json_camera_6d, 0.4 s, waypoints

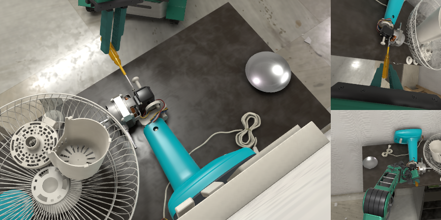R -137 -159 926, -19 73 65, -75 32 -58, 20. Camera 901, 0 -35 -94
{"arm": {"position": [-0.137, -0.159, 0.926], "rotation": [0.633, 0.600, -0.489, -0.751, 0.322, -0.577], "gripper": 0.020}}

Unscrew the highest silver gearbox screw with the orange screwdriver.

{"arm": {"position": [-0.141, -0.158, 0.926], "rotation": [0.433, 0.702, -0.565, -0.856, 0.517, -0.015], "gripper": 0.000}}
